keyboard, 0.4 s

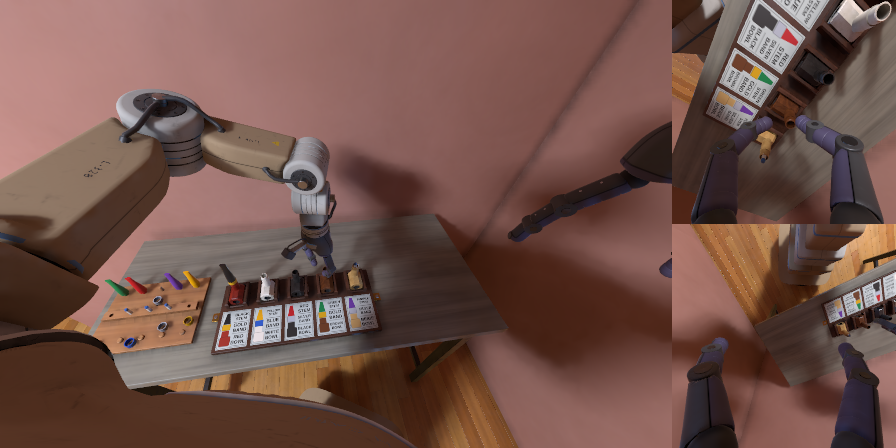R 294 202 160, 0 100 0, -94 0 34, 126, tips 0 -74 146, 0 74 147. L -44 503 339, 1 100 0, -70 0 72, 26, tips 0 22 146, 0 -21 147. Base. Head 20 45. Camera 650, 0 71 70, 100 0 0

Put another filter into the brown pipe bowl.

L> a89 r13 s26 q5
